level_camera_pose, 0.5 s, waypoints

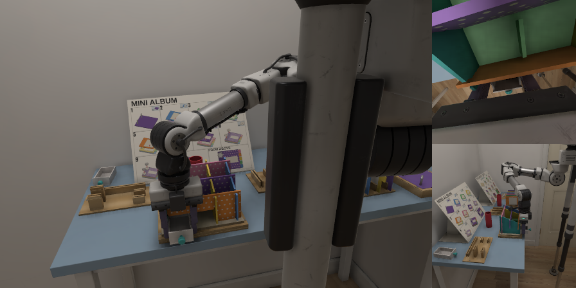R -102 405 537, 0 100 -2, 98 0 20, 53. Base. Camera 443, -2 34 94, 100 5 0
R475601384500600498598500520053 B500500500

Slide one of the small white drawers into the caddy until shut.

R474601386500600499598500520064
